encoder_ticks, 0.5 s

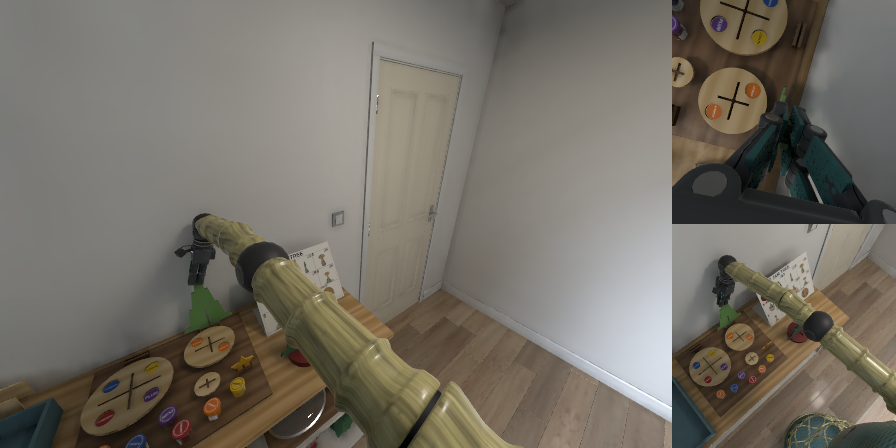R joints 99 -13 9 20 13 -78 94, 1027 102 272, -5 34 -94, 99 13 0, 5. Torso joints 805. Camera 132 -44 828, 81 -43 -40, -47 -88 0
3180,1902,2155,2272,2196,1165,3117,5,805

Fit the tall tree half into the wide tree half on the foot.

3193,1902,2156,2274,2197,1155,3121,0,805
